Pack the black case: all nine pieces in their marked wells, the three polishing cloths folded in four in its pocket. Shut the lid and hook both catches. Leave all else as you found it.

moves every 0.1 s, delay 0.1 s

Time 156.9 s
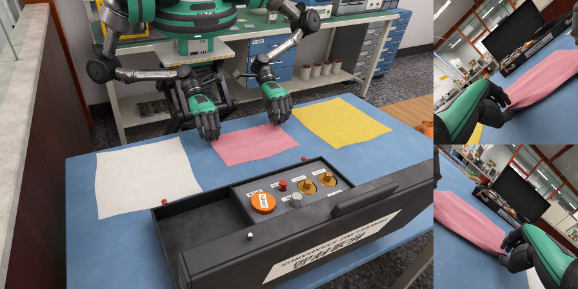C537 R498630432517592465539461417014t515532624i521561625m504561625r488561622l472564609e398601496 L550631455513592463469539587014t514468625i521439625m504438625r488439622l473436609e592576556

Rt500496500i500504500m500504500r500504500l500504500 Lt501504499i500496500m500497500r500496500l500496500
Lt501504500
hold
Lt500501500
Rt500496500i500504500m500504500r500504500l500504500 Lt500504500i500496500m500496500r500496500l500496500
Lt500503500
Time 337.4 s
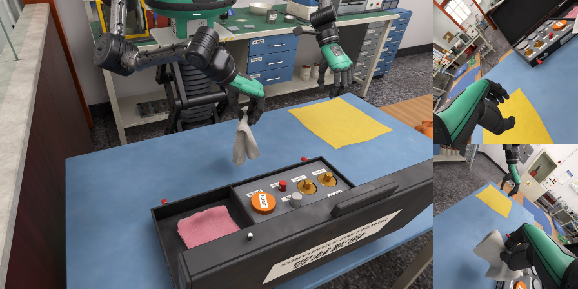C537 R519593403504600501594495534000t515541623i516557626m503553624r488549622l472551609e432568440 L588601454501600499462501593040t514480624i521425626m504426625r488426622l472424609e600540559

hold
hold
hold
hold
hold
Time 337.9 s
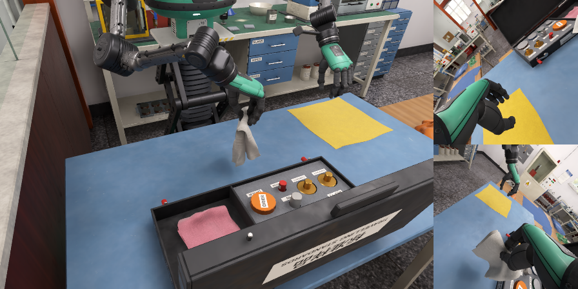C537 R519593403504600501594495534000t515541623i516557626m503553624r488549622l472551609e432568440 L588601454501600499462501593040t514480624i521425626m504426625r488426622l472424609e600540559

hold
hold
R498499499
R496498498
R493496497500502499500
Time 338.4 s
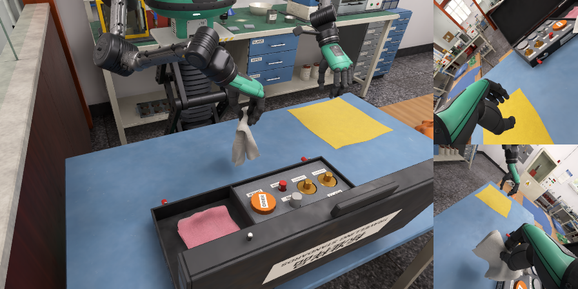C537 R518593403504600501594495534000t515541623i516557626m503553624r488549622l472551609e432568440 L588601454501600499462501593040t514480624i522425626m504426625r488426622l472424609e600540559

R490493495500503499500
R486491492500505498500
R482490489499507497500
R479489487499509497500
R477488484499510496500
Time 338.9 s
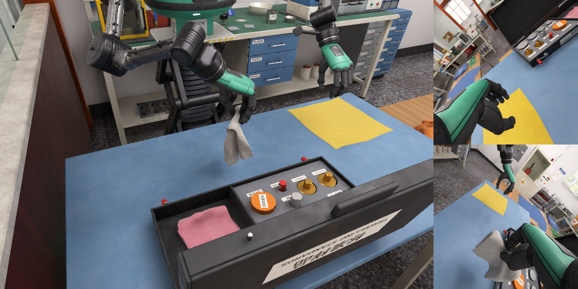C537 R513590399507600501596493528000t515541623i516557626m503553624r488549622l472551609e426569440 L588601454501600499462501593040t514480624i521425626m504426625r488426622l472424609e600540559

R476489481499512495500
R476491479499513495500
R478493477499514495500
R480494476498515494500
R482495474498516494500
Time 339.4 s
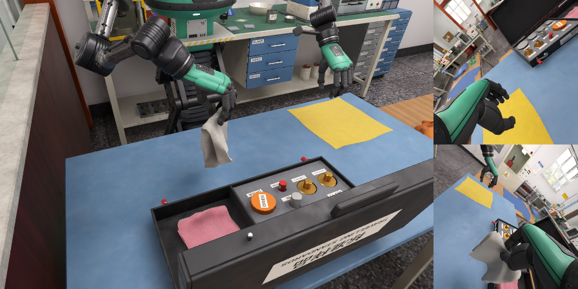C537 R501585389515599496599485507000t515541623i516557626m503553624r488549622l472551609e416569443 L588601454501600499462501593040t514480624i521425626m504426625r488426622l472424609e600540559

R484497472498516494500
R487498471498516494500
R490499470498516493500
R494499469498517493500
R497500469498517494500
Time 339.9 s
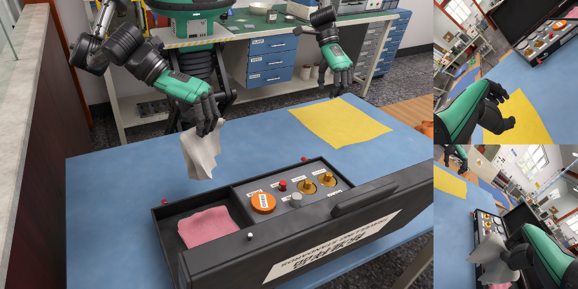C537 R493583373525596487593472476000t515541623i516557626m503553624r488549622l472551609e412571446 L588601454501600499462501593040t514480624i521425626m504426625r488426622l472424609e600540559

R500501469498516494500
R502501469498516494500
R504502469498516494500
R506503469498515494500
R508503470498514494500
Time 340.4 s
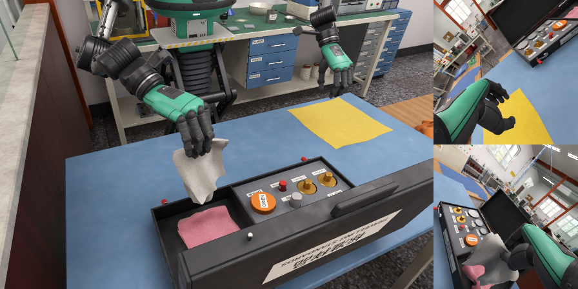C537 R493584358530593477581463454000t515541623i516557626m503554625r488549622l472551609e416572445 L588601454501600499462501593040t514480624i521425626m504426625r488426622l472424609e600540559

R509504470498514495500
R511505471498513495500
R512505471498511496500
R513505471498510497500
R513506472498508497500
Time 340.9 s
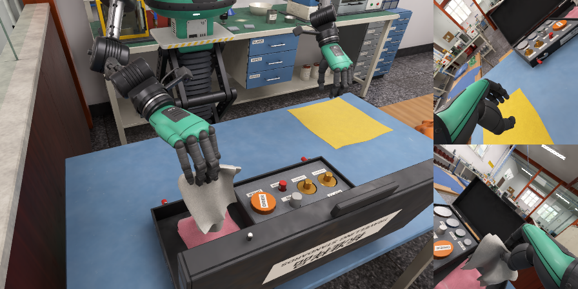C537 R498586342532589468564455438000t515541623i516557626m503554625r488549622l472551609e427571442 L588601454501600499462501593040t514480624i521425626m504426625r488426622l472424609e600540559

R513506475499505498500
R511505479
R510503483
R507503486
R505502491l501499500
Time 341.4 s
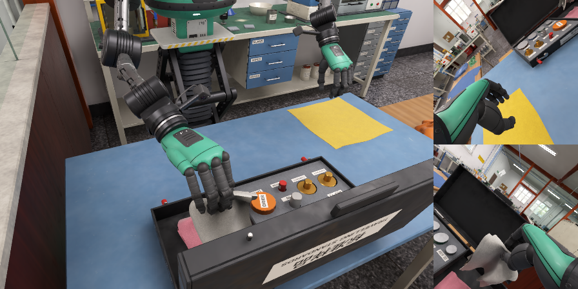C537 R504589328532588465558453434000t515541623i516557626m503554625r488549622l472551609e439562435 L588601454501600499462501593040t514480624i521425626m504426625r488426622l472424609e600540559

R503501495
R501500498
hold
hold
hold
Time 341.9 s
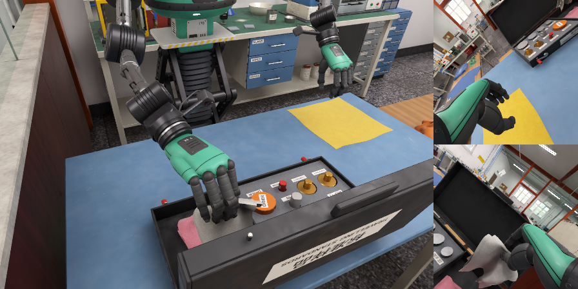C537 R505590326532588465558453434000t515541623i516557626m503554625r488549622l473550609e440560434 L588601454501600499462501593040t514480624i521425626m504426625r488426622l472424609e600540559

hold
hold
hold
hold
R500501499
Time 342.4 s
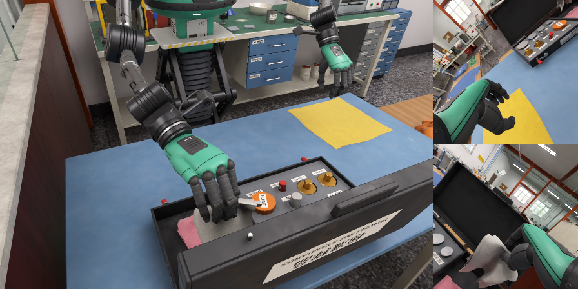C537 R505590326532588465558452434000t515541623i516557626m503554625r488549622l473550609e440560434 L588601454501600499462501593040t514480624i521425626m504426625r488426622l472424609e600540559

R500502498
R500504497
R500506496
R500510494
R500513494501500501500
